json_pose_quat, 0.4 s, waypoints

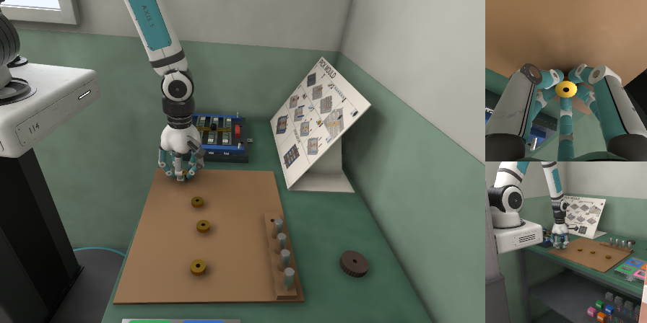R 417 101 24, 0 0 -100, -98 21 0, 24, tips 0 -19 146, 18 -6 146, 11 17 146, -12 17 146, -19 -7 146. Base. Camera 601 -517 502, -3 83 -56, 99 9 8
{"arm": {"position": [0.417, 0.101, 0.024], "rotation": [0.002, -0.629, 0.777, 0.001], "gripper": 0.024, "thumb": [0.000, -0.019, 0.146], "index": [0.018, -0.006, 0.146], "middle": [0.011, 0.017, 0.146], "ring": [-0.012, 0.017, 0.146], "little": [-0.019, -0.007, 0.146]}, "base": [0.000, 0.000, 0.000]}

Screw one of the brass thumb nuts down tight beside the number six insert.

{"arm": {"position": [0.417, 0.101, 0.025], "gripper": 0.009, "thumb": [0.000, -0.010, 0.141], "index": [0.003, 0.000, 0.138], "middle": [0.003, 0.003, 0.138], "ring": [-0.003, 0.004, 0.138], "little": [-0.005, -0.001, 0.138]}}
